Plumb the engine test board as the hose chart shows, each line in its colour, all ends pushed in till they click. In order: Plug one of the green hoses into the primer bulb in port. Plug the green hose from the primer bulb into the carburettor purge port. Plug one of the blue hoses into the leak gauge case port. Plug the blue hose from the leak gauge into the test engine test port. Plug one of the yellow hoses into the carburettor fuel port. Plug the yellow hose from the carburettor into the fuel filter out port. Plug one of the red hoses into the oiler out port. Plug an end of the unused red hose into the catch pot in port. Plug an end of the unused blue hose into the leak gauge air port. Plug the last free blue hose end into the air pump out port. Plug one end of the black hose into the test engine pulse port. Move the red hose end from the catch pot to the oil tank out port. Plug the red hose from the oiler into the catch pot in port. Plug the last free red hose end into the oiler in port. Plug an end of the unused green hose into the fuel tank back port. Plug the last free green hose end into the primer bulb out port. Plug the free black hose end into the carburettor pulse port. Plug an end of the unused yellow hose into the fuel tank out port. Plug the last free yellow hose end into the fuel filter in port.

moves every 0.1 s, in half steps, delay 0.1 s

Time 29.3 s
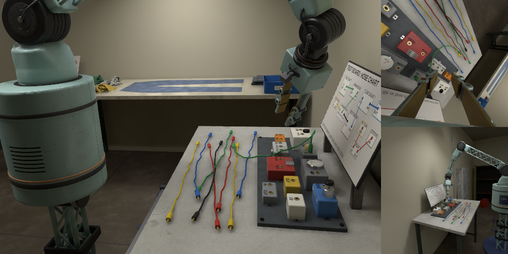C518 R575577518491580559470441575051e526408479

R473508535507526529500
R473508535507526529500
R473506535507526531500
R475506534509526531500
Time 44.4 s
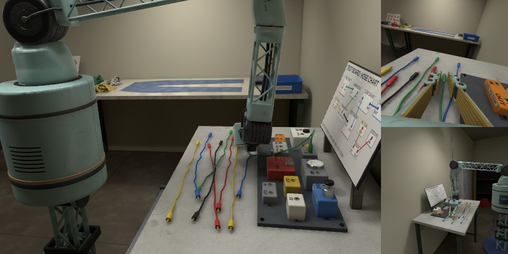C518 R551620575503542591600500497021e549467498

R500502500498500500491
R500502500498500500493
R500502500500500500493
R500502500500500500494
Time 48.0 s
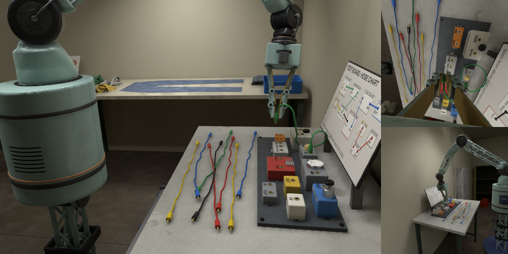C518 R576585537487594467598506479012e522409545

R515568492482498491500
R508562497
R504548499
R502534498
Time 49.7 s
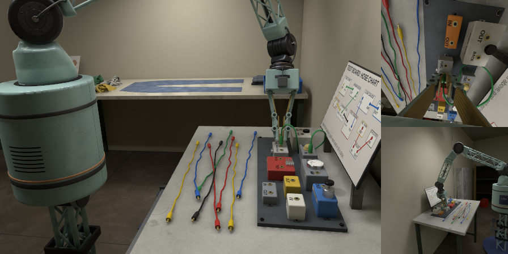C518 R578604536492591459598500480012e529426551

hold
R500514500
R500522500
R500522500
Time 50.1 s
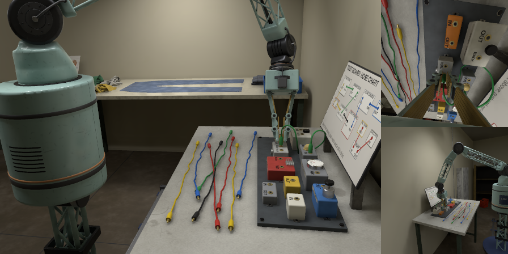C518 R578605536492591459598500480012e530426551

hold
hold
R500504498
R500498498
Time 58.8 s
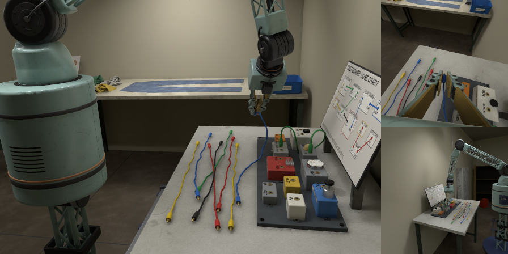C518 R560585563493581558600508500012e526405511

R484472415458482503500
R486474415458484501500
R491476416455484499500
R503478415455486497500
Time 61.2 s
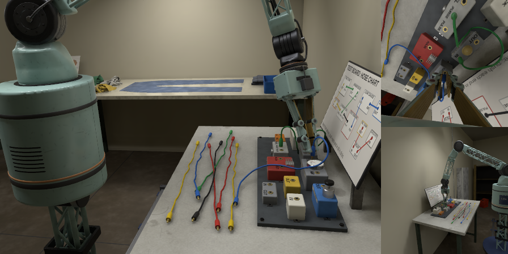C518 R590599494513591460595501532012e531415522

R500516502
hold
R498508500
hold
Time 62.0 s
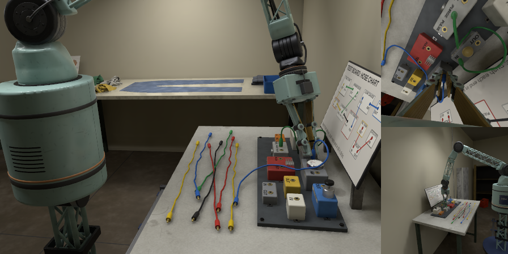C518 R590602495514590460595500532012e532417522

hold
hold
hold
R498506500
R498502500502500502510
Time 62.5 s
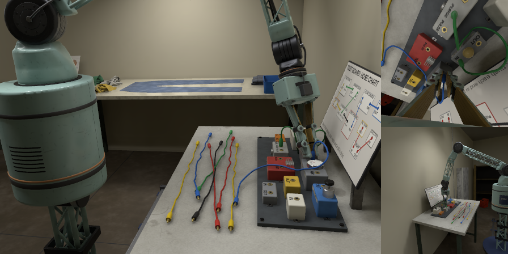C518 R590603495514590460595500532012e532418523

hold
hold
hold
R500498500
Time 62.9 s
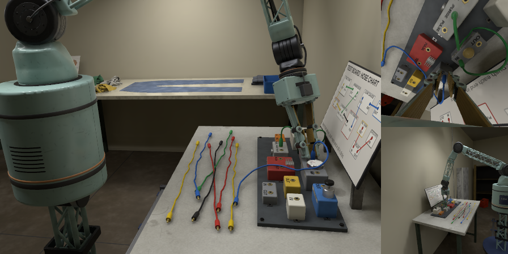C518 R590603495513591460595500532023e532418522

R498490502
R497480509
R494462515
R491444522
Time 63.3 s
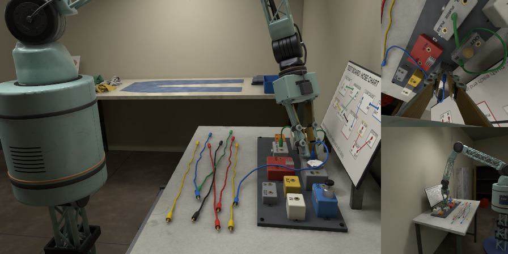C518 R590600496513591460595500532023e530414523

R488420526501498504500
R484410525499494508500
R484418513499486516500
R484438499498478525500
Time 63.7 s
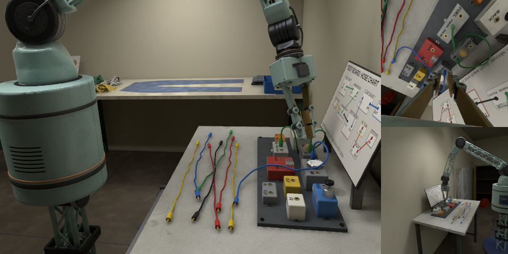C518 R587584501513591461593502536023e522401525

R480460487499474531500
R474474480499474533500
R470484476499474533500
R470492474499474533503
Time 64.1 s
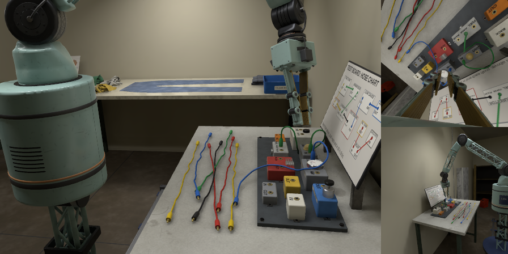C518 R582576498502592461583520552023e519397521

R466496475499474531500
R466498475497472531509
R466500475497472531500
R468502475497474531506
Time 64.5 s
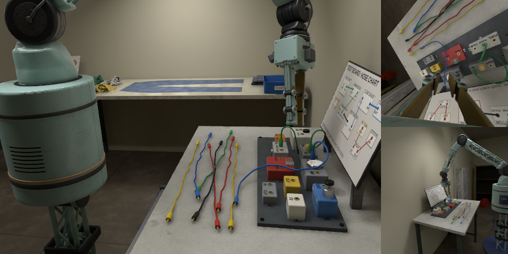C518 R575574493490591460565536567032e521398519

R468504475497474531500
R466504475499474531506
R466506477499472531500
R466504475497472529507
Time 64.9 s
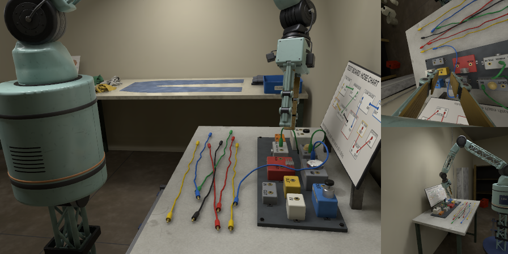C518 R568575488480588457541548577044e523402518

R466502477497472529500
R464504477497474531500
R464506477497474531500
R466506477497474529500
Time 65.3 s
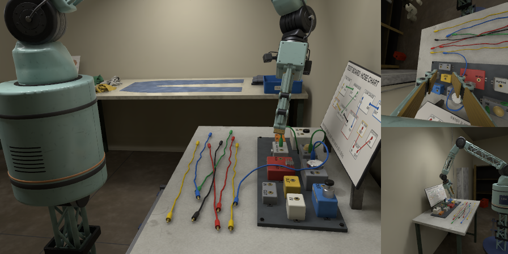C518 R561576483471582451514554583051e525406518

R466504477497472529500
R466502477497472529500
R464504477497472531500
R464504477497472531500
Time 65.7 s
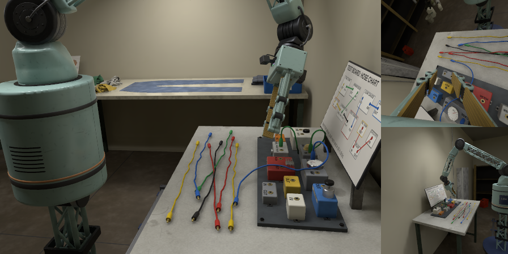C518 R554577478466575444486555582051e528409520

R464506477497472529500
R466506477497474529500
R464506477497474529500
R464508479497472529500
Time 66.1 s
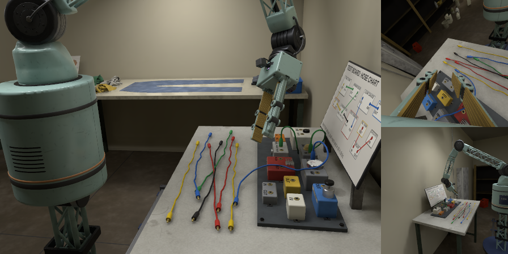C518 R547578474463567436459550576051e530414522

R464510479497472529500
R466512479497472529500
R468520479497472529500
R467524481497472531500
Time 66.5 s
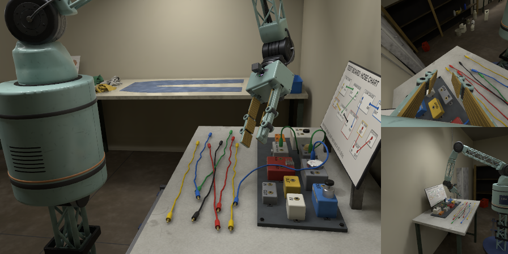C518 R539580469464559428435540565051e533420525

R469528485499472531500
R471530484498472529500
R475534486498472527500
R478538489498472529500
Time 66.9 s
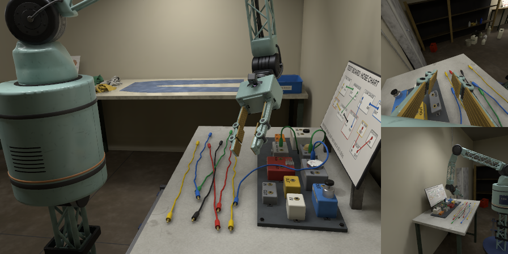C518 R533586465468551420417524550051e536429529

R482542491498472529500
R483546493498474527500
R485554492498476523500
R487560494499480518500
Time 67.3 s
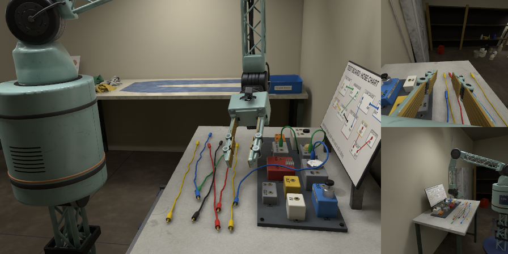C518 R529595464474544414406507532051e540442534

R489560494500488510500
R491554493501496504500
R493542495
R495528497
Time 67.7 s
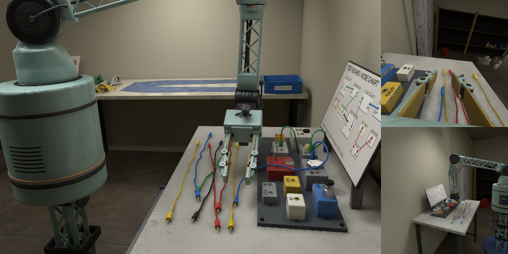C518 R527607462476541412403500526051e544455536

R498514498
hold
hold
hold
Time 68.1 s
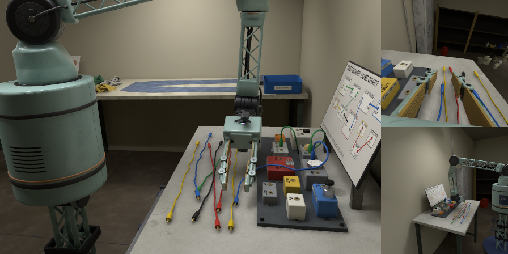C518 R527610462477542412403500526051e544456536

hold
R500506502500500500467
R501516504
R501528508
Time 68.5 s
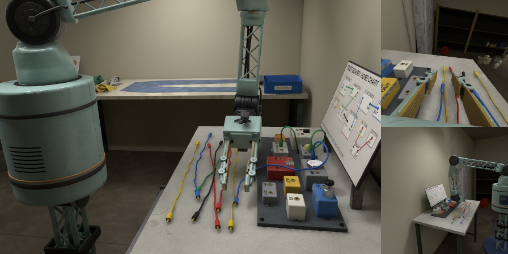C518 R527610462477542412403500526043e544457536

R503536508500502500500
R501534506
R500530502
R500520502
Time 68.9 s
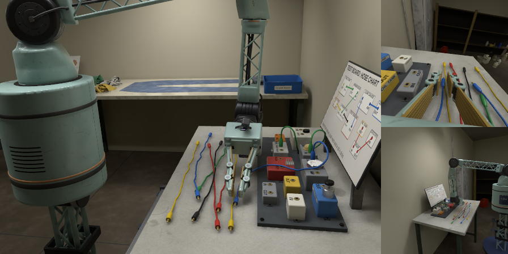C518 R527617463475541412404500527018e546465537

R500516502
hold
hold
hold
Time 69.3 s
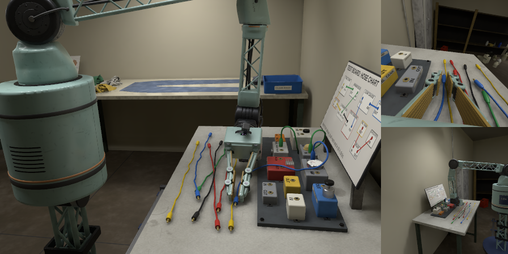C518 R527620464476541412404500527018e546466537

R500502500500500500482
hold
hold
hold
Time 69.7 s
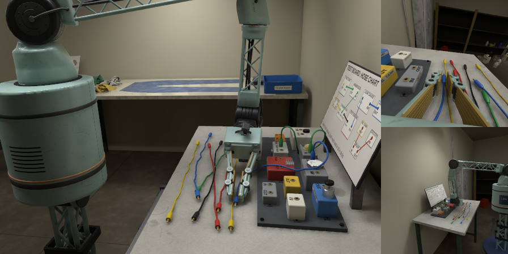C518 R527620464476541412404500527014e546467537

hold
hold
hold
hold
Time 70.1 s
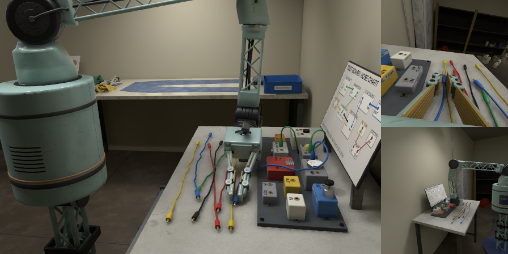C518 R527620464476541412404500527012e546467537

R502494500
R502482500502500500500
R500458500504500501500
R500440500509502503500
R503428504519502505500
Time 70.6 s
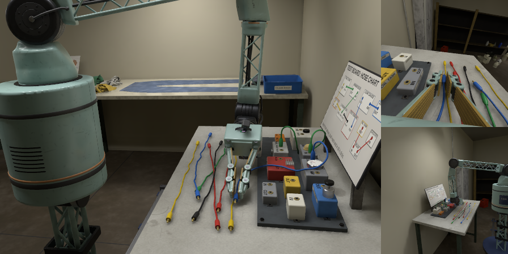C518 R527614464476543413403499526012e544457536

R505424505528504508500
R506426509534506509500
R508430515538506510500
R509436521540504510500
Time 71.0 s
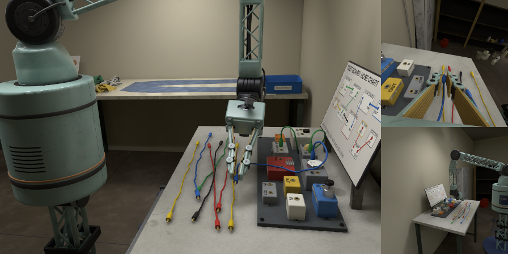C518 R528599465474558423404490525012e537429527

R508442525542502508500
R509448529541502506500
R511452533543502505500
R514456536543502503500
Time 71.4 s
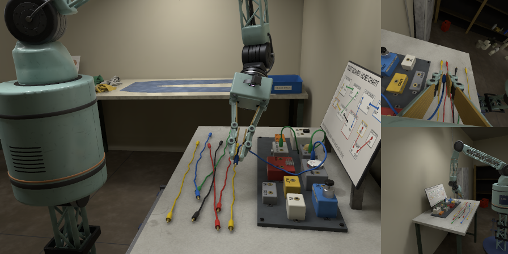C518 R530588471471576441404479520012e526406516

R516460536543500501500
R523464533544500499500
R531468531544498499500
R541476528544498497500
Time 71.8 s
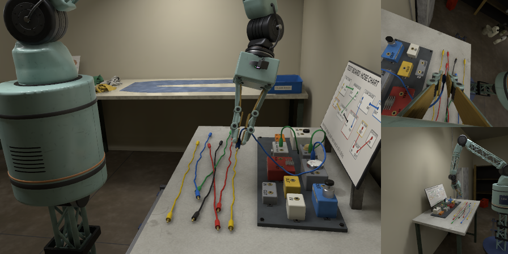C518 R534579478471589464404474512012e517392506

R548482525544498495500
R555488517545498493500
R558492511545496491500
R562498508544496487500
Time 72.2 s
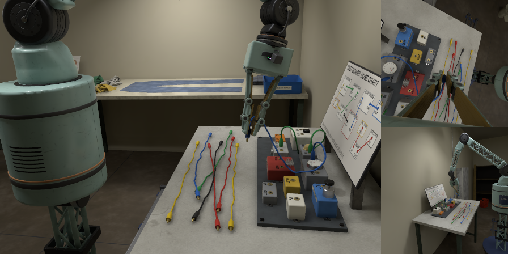C518 R543576483475596489403475502012e513388493

R564504506542496485500
R565510504542494485500
R567518503542494483500
R563534504542494481500
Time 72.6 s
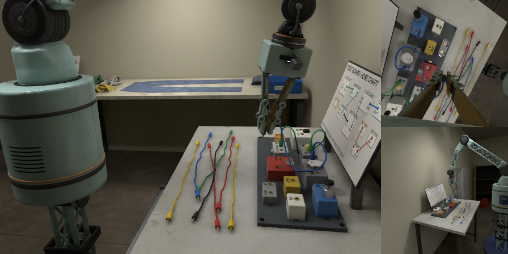C518 R556577484482597514402483492012e515392480

R557552503541496479500
R545566501534496482500
R531572501526498486500
R516568501515500490500
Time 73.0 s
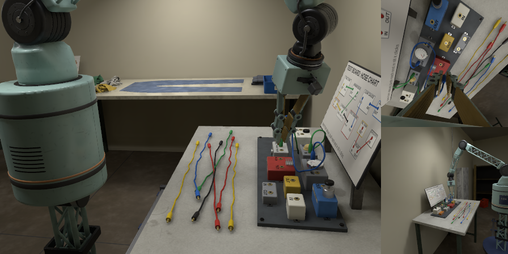C518 R566587484489593536401495484012e522407467

R508560501
R502548500
R502540502
R500530502
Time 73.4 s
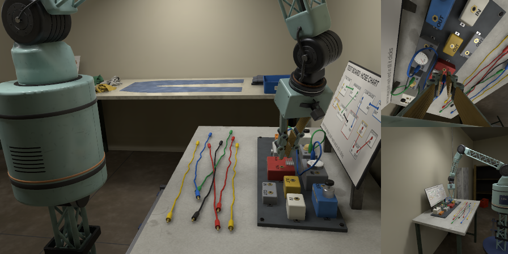C518 R568599484493591541401499485012e527416464

R500524500500500498500
R500520500
R500518500
R500512500
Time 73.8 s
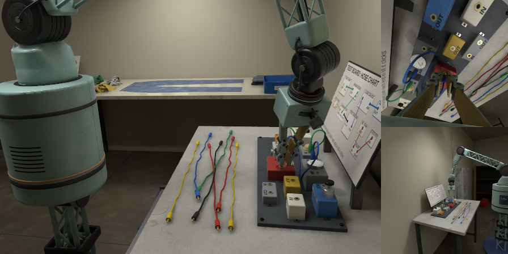C518 R568604485493591541401500485012e528419463

hold
hold
hold
R498512500
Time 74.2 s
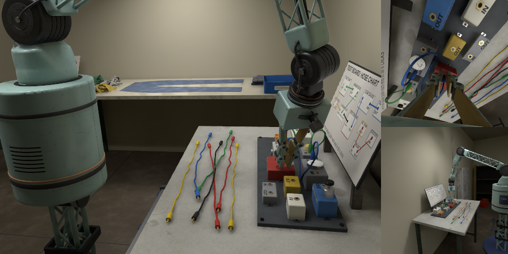C518 R568605485494591541401500485012e528419463

R498522500
R498522500
hold
hold
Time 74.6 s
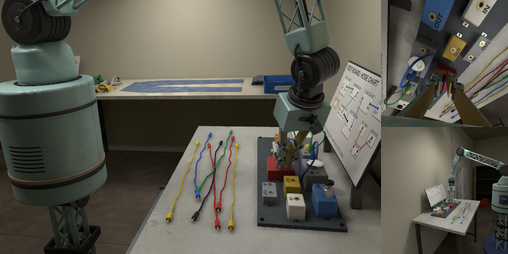C518 R568606485494591542401500485012e529421462

hold
R498506500
R498502500498500500511
hold
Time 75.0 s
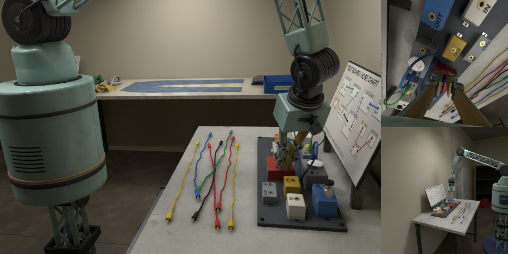C518 R568606485494591541401500485012e529421463

hold
R500500500
hold
hold
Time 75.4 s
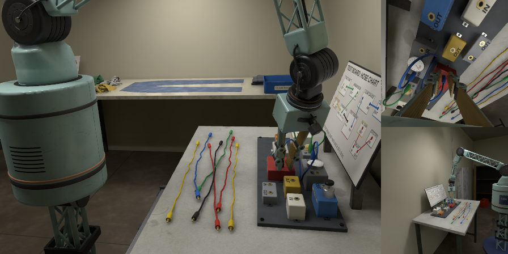C518 R568606485494591541401500485023e529420463

hold
R499492496
R501480492
R501460484
